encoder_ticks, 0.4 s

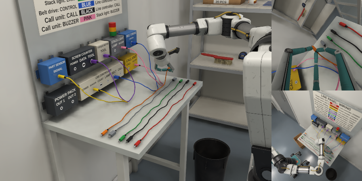R joints 100 54 -95 98 -135 108 111, 622 -460 81, 21 -73 -64, -17 62 -76, 13, tips 0 -24 200, 7 1 197, -7 1 197. Torso joints 246. Base. Camera -56 759 584, 54 -73 -41, -81 -58 -4
3188,2664,965,3161,513,3282,3315,13,0,-24,200,7,1,197,-7,1,197,246,0,0,2048

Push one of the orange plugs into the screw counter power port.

3321,2645,907,3336,593,3291,3301,10,0,-24,200,-5,0,193,6,0,193,246,0,0,2048
